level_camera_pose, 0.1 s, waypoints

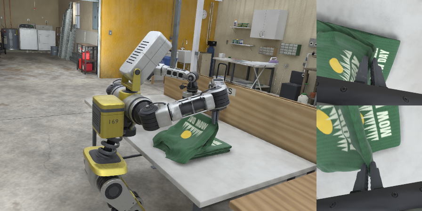R 349 467 1430, 7 100 4, 87 -9 49, 7. L 240 468 1615, 8 100 4, 87 -9 48, 7. Base. Camera 1465, 2 27 96, 100 -8 0
R587617608507600504587491549007 L560617654508600504587491548007 B500500500

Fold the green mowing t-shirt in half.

R592621610508600505587491549005 L565621657508600504587491548006
